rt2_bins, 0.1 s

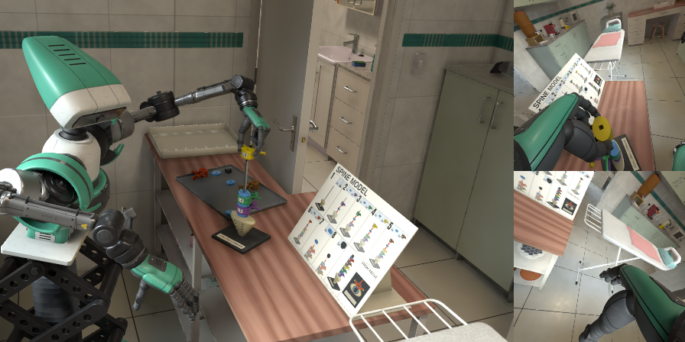R 370 -456 227, 0 0 -100, 100 0 0, 96, tips 15 -12 123, 21 106 124, 4 106 125, -13 107 122, -28 104 102. L 539 194 328, -23 -29 -93, -79 62 0, 27, tips 16 -19 125, 14 -76 125, 6 -45 63, -10 -43 56, -22 -42 51. Base. Camera 495 -1348 958, 5 91 -41, 100 -2 7

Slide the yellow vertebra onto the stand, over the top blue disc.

0 128 128 128 128 128 128 0 128 128 128 128 128 128 128 128 128 128 128 128 128 128 128 128 129 126 128 128 128 222 128 128 128 128 128 128 128 128 128 128 128 128 128 128 128 128 128 128
